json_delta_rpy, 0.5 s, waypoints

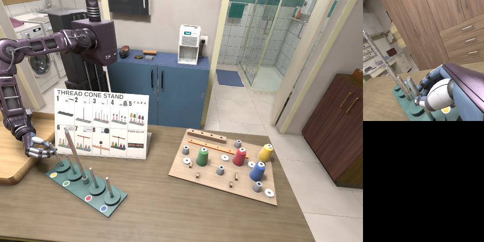R 286 -584 958, 85 35 -38, 39 -92 3, 5, tips 12 31 105, 20 49 105, 5 47 105, -8 35 48, -18 35 44. Base. Camera 883 -878 1516, -25 75 -61, 93 36 7

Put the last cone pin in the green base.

{"arm": {"position": {"x": 5.3, "y": 1.4, "z": -8.9}, "grip": 0.00, "thumb": {"thumb_x": -0.4, "thumb_y": 7.9, "thumb_z": -2.7}, "index": {"index_x": -0.6, "index_y": -3.1, "index_z": -1.2}, "middle": {"middle_x": 0.4, "middle_y": -3.6, "middle_z": -1.8}, "ring": {"ring_x": -0.1, "ring_y": -0.3, "ring_z": 0.3}, "little": {"little_x": 0.2, "little_y": 0.0, "little_z": 0.0}}, "base": {"forward": 0.2, "left": -0.1, "turn_left": 0.0}}
